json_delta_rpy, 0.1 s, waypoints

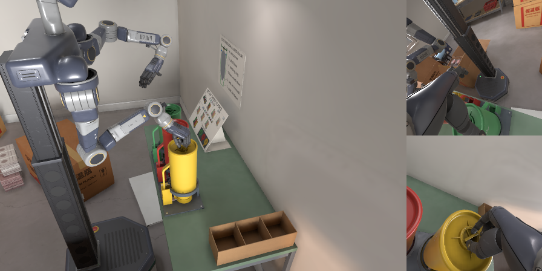R 451 -79 985, 3 -1 -100, 93 -36 4, 6, tips 15 32 124, 15 62 125, 6 44 74, -10 40 66, -21 39 60. L 401 376 1120, -4 7 -100, 77 64 1, 96, tips 15 36 106, 21 -130 107, 4 -131 108, -13 -131 105, -31 -125 84. Base. Camera 177 -1103 1779, 28 77 -57, 94 -33 2

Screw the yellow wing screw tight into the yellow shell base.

{"right": {"position": {"x": -0.7, "y": 0.1, "z": -1.7}, "rotation": {"roll": -0.7, "pitch": -0.2, "yaw": -54.8}, "thumb": {"thumb_x": 0.6, "thumb_y": -0.3, "thumb_z": 0.1}, "index": {"index_x": -0.2, "index_y": 0.1, "index_z": 0.0}, "middle": {"middle_x": 0.0, "middle_y": -0.1, "middle_z": 0.0}, "ring": {"ring_x": 0.0, "ring_y": 0.0, "ring_z": 0.1}, "little": {"little_x": 0.2, "little_y": 0.0, "little_z": 0.1}}, "left": {"position": {"x": 0.2, "y": -0.4, "z": 0.2}, "rotation": {"roll": -0.3, "pitch": -0.1, "yaw": -0.1}, "thumb": {"thumb_x": 0.1, "thumb_y": 0.9, "thumb_z": -1.0}, "middle": {"middle_x": 0.3, "middle_y": 0.1, "middle_z": -0.6}, "ring": {"ring_x": 0.8, "ring_y": 0.4, "ring_z": 0.1}, "little": {"little_x": 0.2, "little_y": 0.1, "little_z": -0.4}}, "base": {"forward": 0.0, "left": 0.2, "turn_left": 0.0}}
